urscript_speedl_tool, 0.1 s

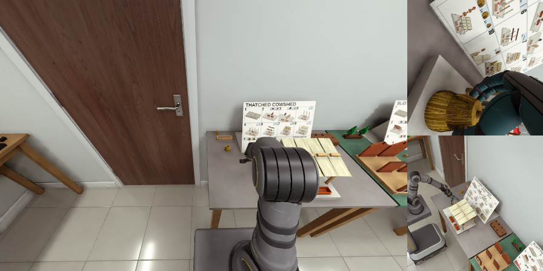R 325 586 412, 45 86 -25, 49 0 87, 50, tips 13 6 104, 20 69 105, 5 68 105. Base. Camera 663, 0 68 74, 100 0 0

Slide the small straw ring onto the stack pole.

speedl(in_tool([-0.053, 0.005, -0.138, -0.02, 0.07, -0.10]), a=5)
rq_move(72)
set_thumb([0.000, 0.000, 0.000])
set_index([0.000, 0.000, 0.000])
set_middle([0.000, 0.000, 0.000])
set_base([0.000, 0.000, 0.00])
